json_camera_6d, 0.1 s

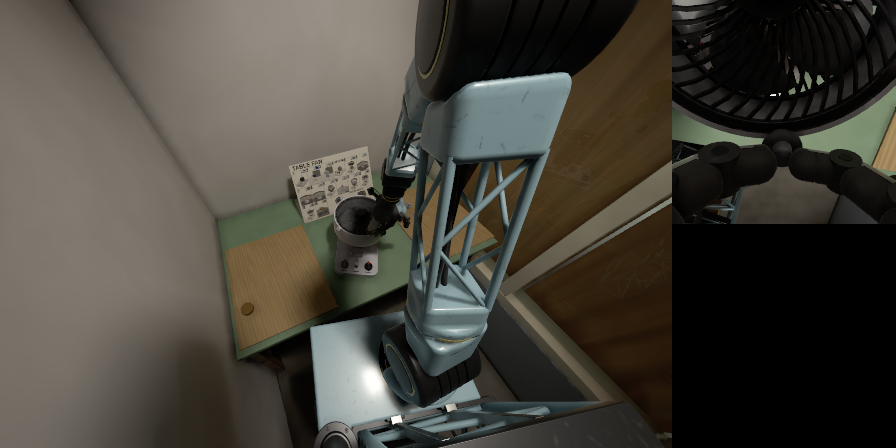R 179 24 857, 2 61 79, 84 -45 32, 7, tips 0 -17 157, 30 95 176, 0 13 159, -30 95 176. Base. Camera 1700, 0 -62 -78
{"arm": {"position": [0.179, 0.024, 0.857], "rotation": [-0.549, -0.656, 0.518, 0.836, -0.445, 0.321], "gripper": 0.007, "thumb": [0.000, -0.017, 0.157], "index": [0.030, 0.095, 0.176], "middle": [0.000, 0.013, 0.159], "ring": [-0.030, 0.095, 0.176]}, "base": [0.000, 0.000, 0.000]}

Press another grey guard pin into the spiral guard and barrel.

{"arm": {"position": [0.179, 0.024, 0.858], "rotation": [-0.548, -0.654, 0.522, 0.836, -0.445, 0.320], "gripper": 0.000, "thumb": [0.000, -0.002, 0.149], "index": [0.030, 0.095, 0.176], "middle": [0.000, -0.011, 0.145], "ring": [-0.030, 0.096, 0.176]}, "base": [0.000, 0.000, 0.000]}
